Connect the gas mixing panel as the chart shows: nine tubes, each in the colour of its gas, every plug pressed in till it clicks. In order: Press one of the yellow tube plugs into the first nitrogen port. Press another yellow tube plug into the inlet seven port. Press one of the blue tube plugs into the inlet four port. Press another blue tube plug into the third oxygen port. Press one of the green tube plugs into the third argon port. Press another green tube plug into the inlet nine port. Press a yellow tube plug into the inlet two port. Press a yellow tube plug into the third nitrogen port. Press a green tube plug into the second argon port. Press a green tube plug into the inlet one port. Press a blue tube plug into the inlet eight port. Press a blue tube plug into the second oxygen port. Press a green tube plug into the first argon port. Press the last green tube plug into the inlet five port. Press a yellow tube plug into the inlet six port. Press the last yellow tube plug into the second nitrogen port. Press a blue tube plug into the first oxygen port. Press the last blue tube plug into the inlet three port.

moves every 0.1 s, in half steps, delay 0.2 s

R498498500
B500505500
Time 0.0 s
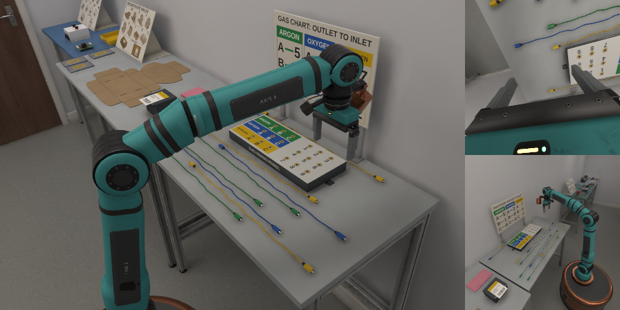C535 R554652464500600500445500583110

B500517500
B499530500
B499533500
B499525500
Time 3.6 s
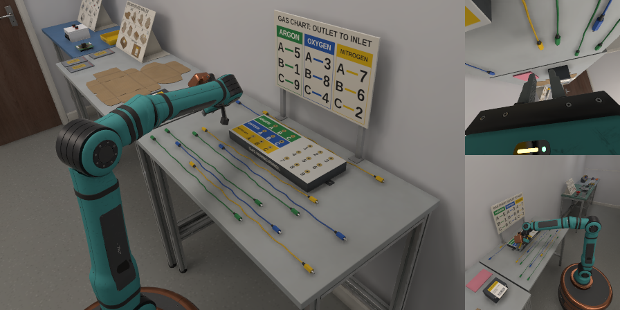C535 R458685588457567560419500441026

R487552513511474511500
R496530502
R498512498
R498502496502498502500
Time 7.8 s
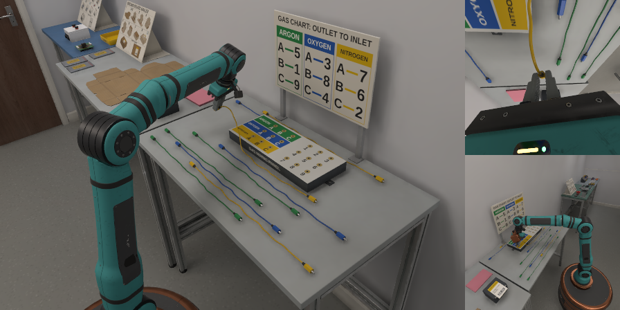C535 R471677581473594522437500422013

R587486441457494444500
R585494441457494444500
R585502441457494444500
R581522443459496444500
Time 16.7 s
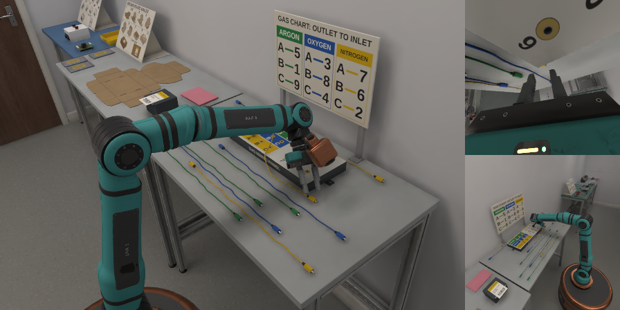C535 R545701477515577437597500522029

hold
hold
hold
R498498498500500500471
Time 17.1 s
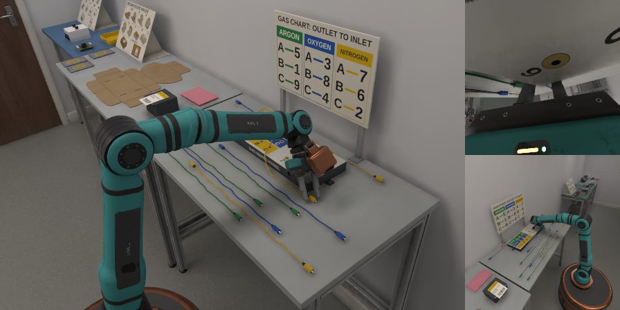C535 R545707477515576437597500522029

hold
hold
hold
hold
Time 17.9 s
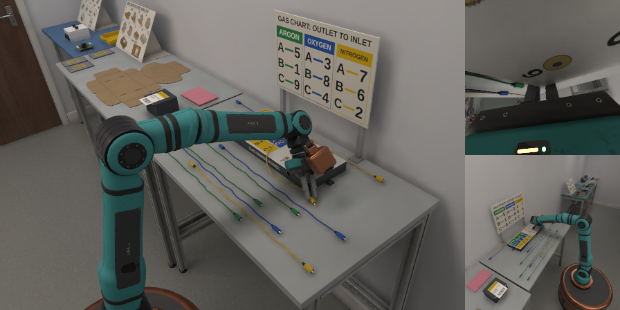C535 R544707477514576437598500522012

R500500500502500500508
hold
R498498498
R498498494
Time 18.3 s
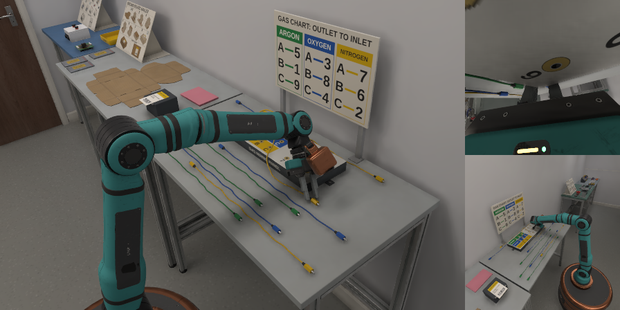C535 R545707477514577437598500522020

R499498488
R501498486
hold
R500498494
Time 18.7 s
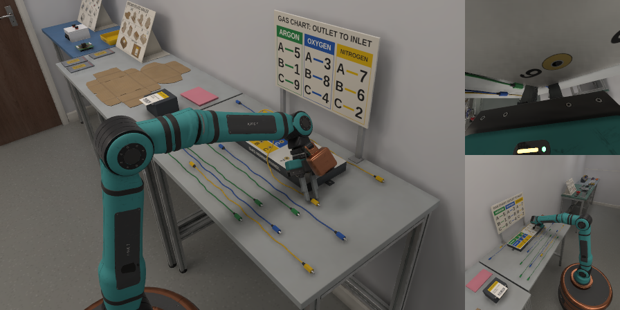C535 R545707476514577438598500522020

hold
hold
hold
R498466500498494500500
R498436498496486498510
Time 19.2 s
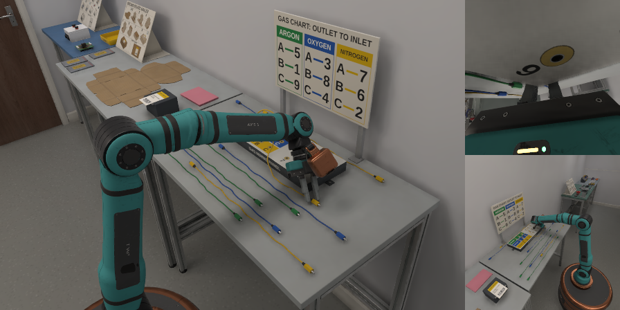C535 R545707475514577438598500522020

R500408496490464497500
R504402494484442493500
R506422494479424489500
R508450492479414485500
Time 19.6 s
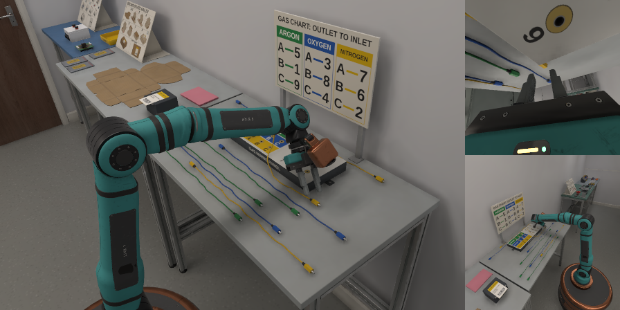C535 R545698475522575437594500534030

R508490492479412481500
R506518494483414479500
R504532498487430483500
R500532500491448486500
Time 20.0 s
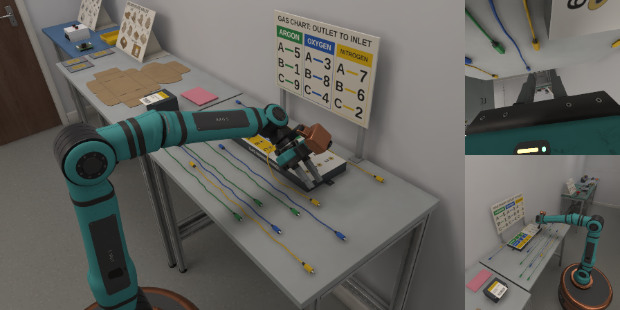C535 R547690473556564447569500573030

R498522502496470492500
R498512500
hold
R498500498502498500500
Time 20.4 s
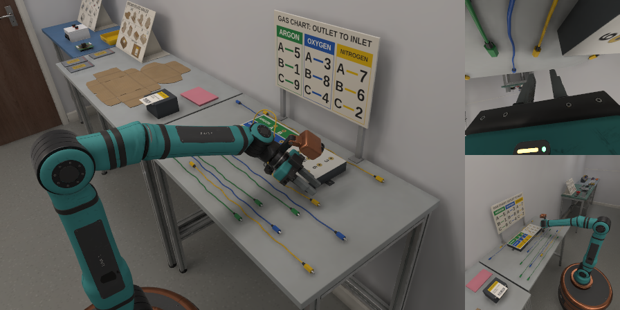C535 R547695473573557462545501589030

hold
hold
hold
R498516498
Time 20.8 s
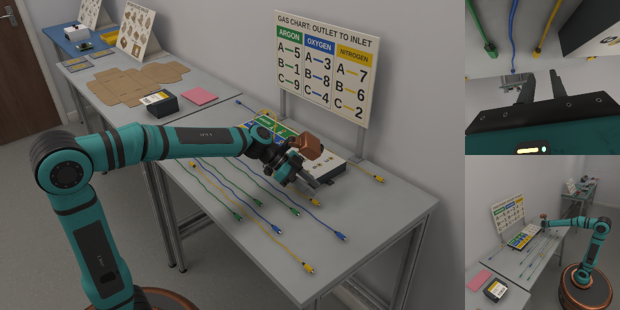C535 R547696473573557464544500590030

R498534498
R498548498
R498548498
R498542498
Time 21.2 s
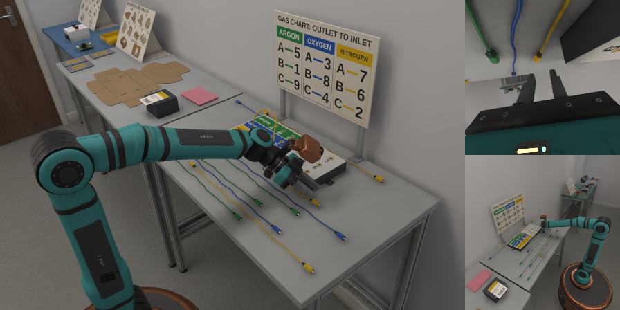C535 R547699473573557464544500590030

R498532498
hold
hold
hold
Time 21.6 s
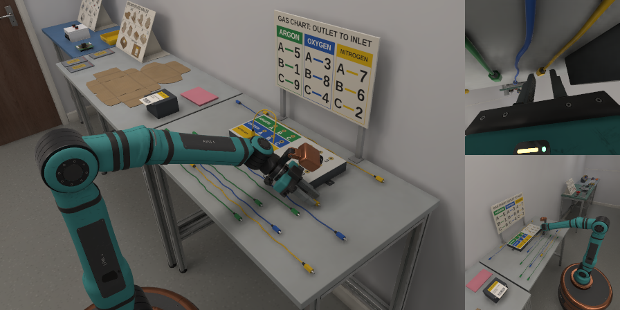C535 R547706473573557464544500590030

R500498500500500500470
hold
hold
R498498498
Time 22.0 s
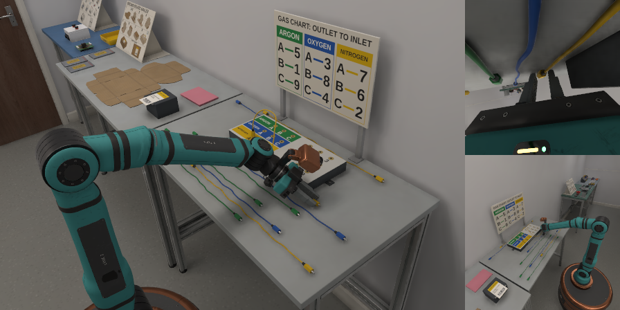C535 R547707473573557464544500590015

hold
hold
R498468500502502504500
R498438500504506508500
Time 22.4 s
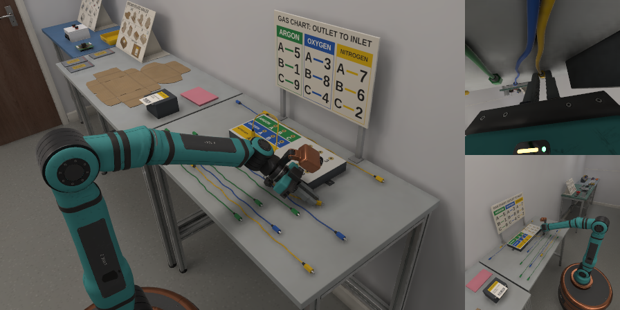C535 R547707473573557464544500590013

R496408506507510514500
R493396514511514521500
R488400531518520531500
R483412547526526541500
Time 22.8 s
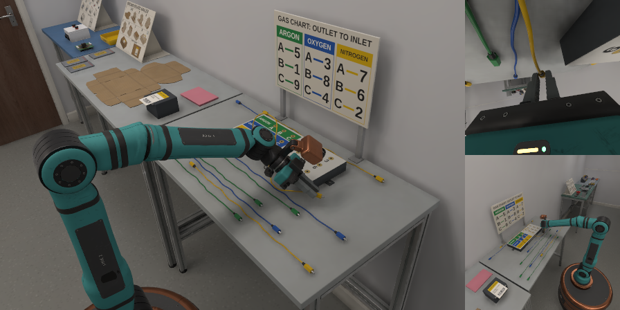C535 R547697473569562463547500588013

R477428561531530546500
R474438568535530548500
R472444572537530548500
R472450570541530546500
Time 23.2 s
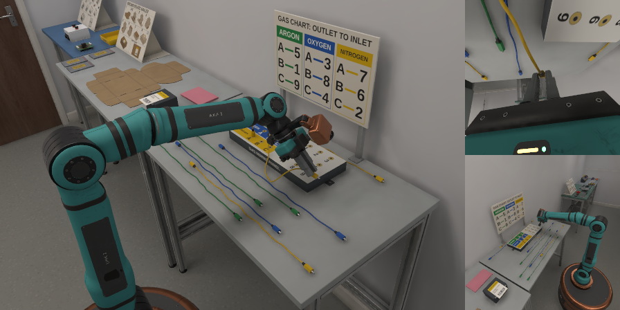C535 R544683481548580465560499580013

R474456572543532544500
R474462570544532542500
R472470572546532541500
R472476570548532539500
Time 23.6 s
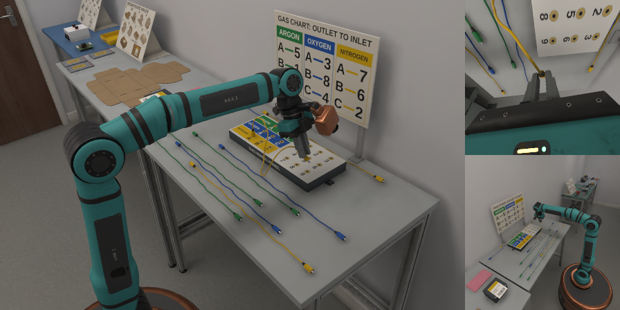C535 R540675493520596479573499568013

R472484572548532537500
R474488572550532533500
R474496572552532531500
R474502572554532529500
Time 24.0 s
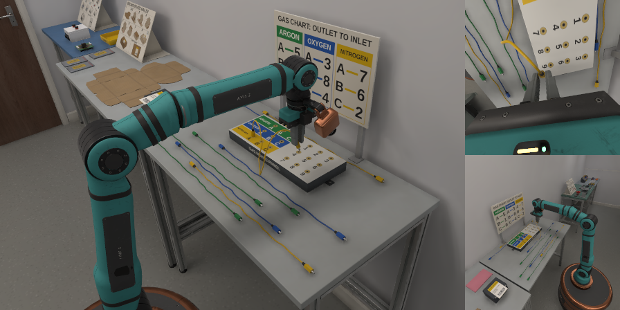C535 R536672505497600504584500554013

R476520567556532525500
R477540559553532521500
R484566541545526517500
R491580523533520512500
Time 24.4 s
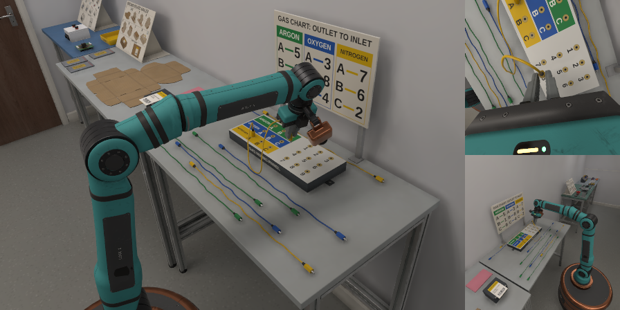C535 R532673517486592535593500538013

R496578508522514507500
R498564500512510503500
R496538498506506502500
hold
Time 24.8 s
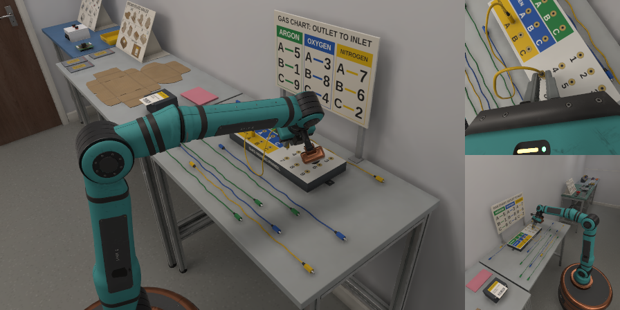C535 R531685521485583554596500527013

hold
hold
hold
R498508500
R496518500
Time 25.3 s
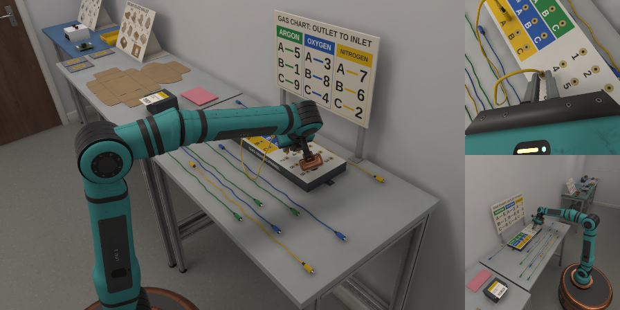C535 R531689521485582556597500526013

R496524500
R498524500
R498522498
R498522498
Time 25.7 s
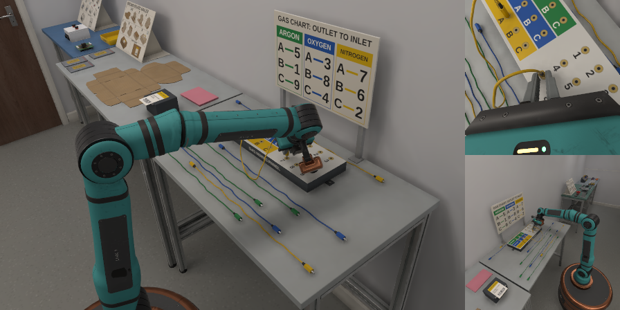C535 R530692521485582556597500526013

R498522498
R498524498
R498522500
R498516500
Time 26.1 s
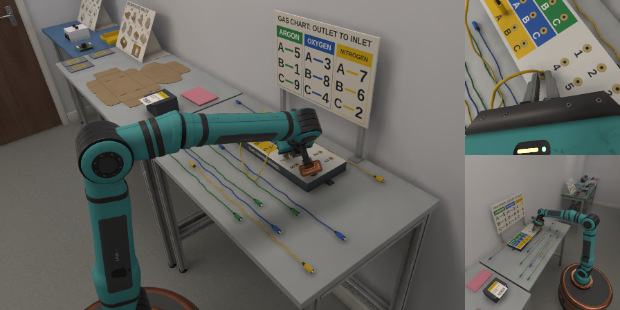C535 R530695521485581557597500526013

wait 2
R498504500
R498496500
R498494500
hold
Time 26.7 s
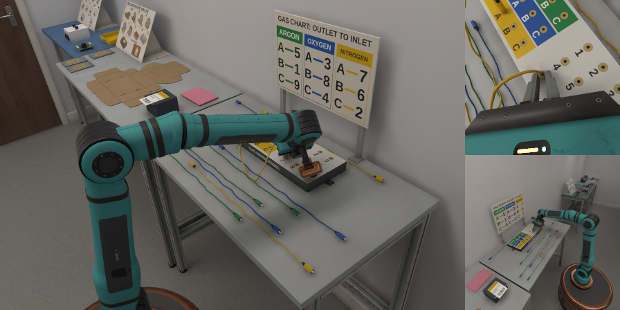C535 R530695521485581557597500526013

hold
R498494498502500498513
hold
hold
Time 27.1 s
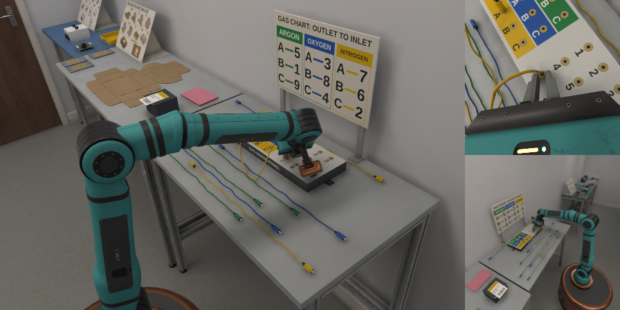C535 R530695521485582555597500526013

R500498500500500500500
R500494500
R498470500496500500500
R498442498494498498500
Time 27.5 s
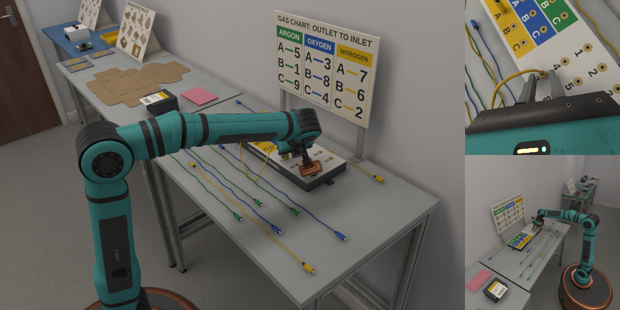C535 R530695521485582556597500526026

R498412494490496497500
R503400486484496495500
R512406459471494492500
R522424427459490488500
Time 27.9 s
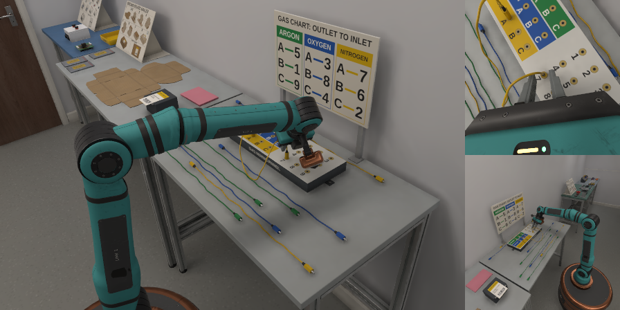C535 R530685521486584552596500527026

R534452392449488483500
R543474369441486479500
R546492357437484476500
R548500353434484474500
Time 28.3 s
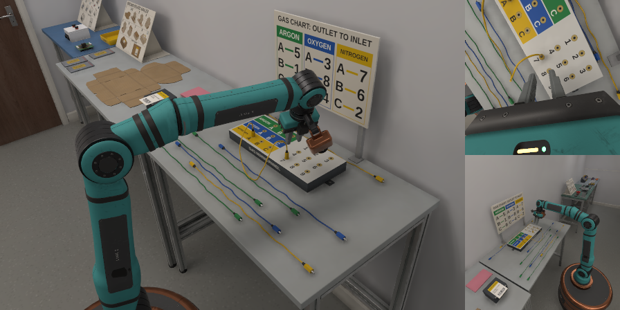C535 R535674508490595531595500532026

R548506351434484472500
R546512353434484472500
R546520353436484470500
R546526357436484470500
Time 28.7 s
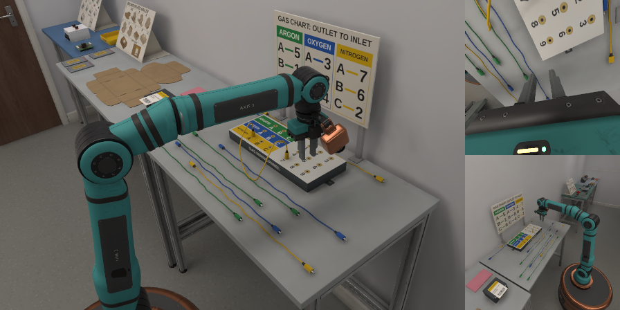C535 R543674484503600495591499541026

R546532357438486467500
R546538361438486465500
R544542363440484465500
R541546369442484465500
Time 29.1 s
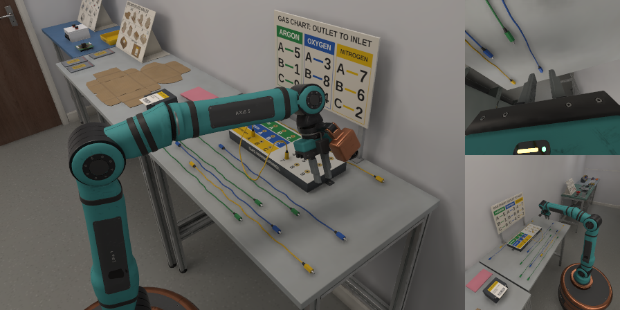C535 R550679460521590462588500548026

R532558398450486467500
R520568431458488470500
R510566463469490478500
R503554484479492485500
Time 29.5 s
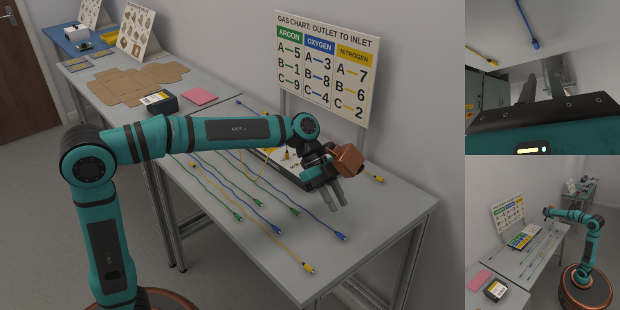C535 R557687440540569440584500555026

R500534496488496493500
hold
hold
hold
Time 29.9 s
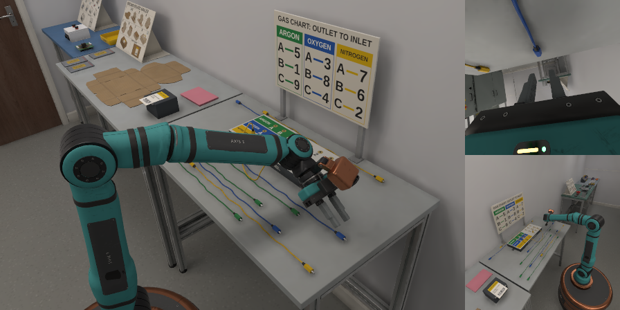C535 R558696437548558433581500558026

hold
R496516498
R496534498
R496548498
R498550500
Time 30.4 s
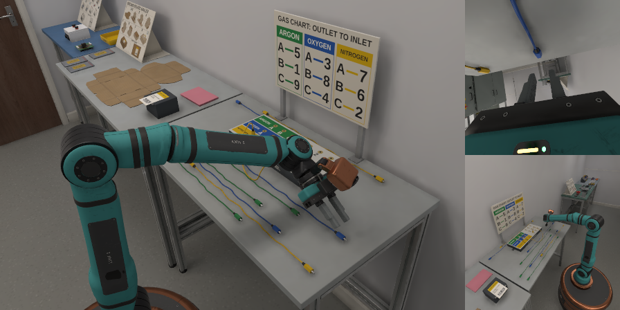C535 R558696437548557433581500558026

R498542500
R498532500
R498518500
hold
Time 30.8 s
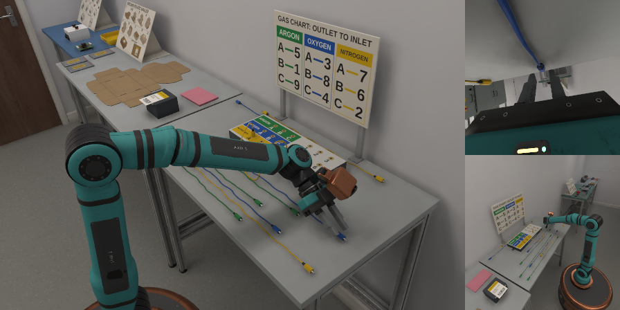C535 R558705437547557433581500558026

hold
R496498500500500500474
hold
hold
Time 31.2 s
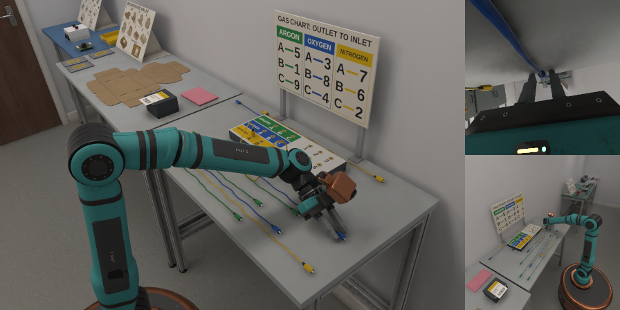C535 R558707437548557433581500558026

hold
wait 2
R498470500504502502500
R498440500508506504500
R496410506512510507500
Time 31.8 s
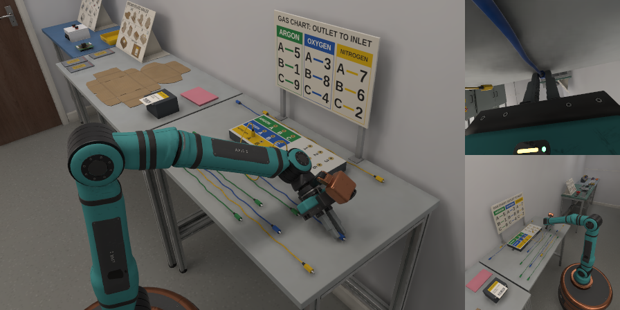C535 R558707437547557433581500558013

R493398520517514511500
R489404549527520516500
R482416579535528520500
R478432603543532524500
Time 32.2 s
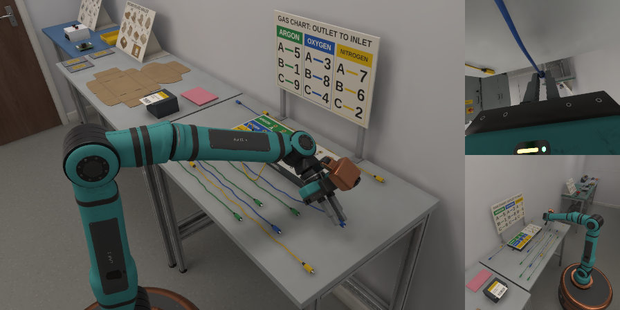C535 R557694439541564435585500553013

R475442618547536523500
R473448624551536521500
R473452626553536519500
R473456626555536517500
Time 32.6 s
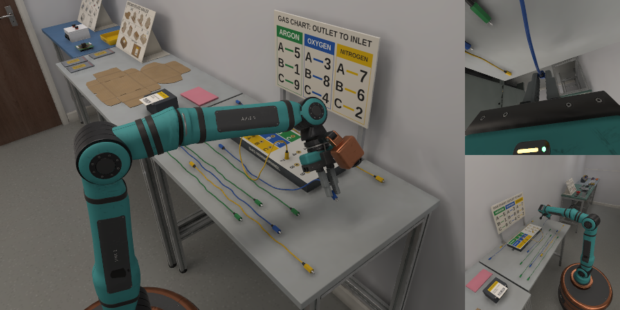C535 R554682456521582447593499537013

R473460626555536515500
R473466626555536511500
R473472626554536507500
R473480626556538505500
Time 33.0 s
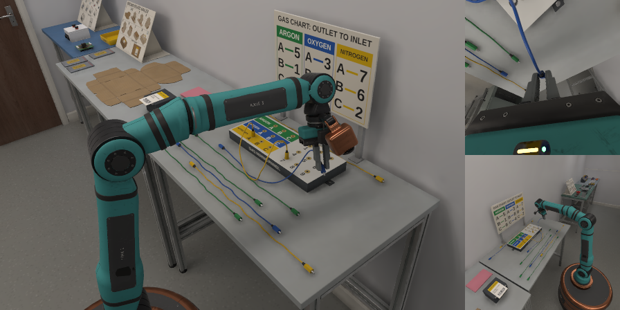C535 R550675476505596472599499517013

R473486628556538503500
R473492628558536499500
R473496628558536495500
R475500626558536493500
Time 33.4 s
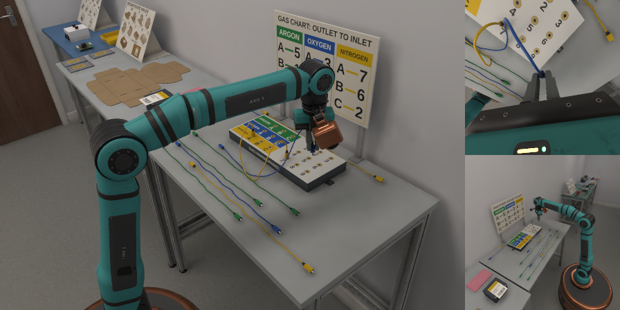C535 R546672498500600502600500495013

R475506624555538489500
R478524613553536487500
R481546597549534485500
R488568565539528488500
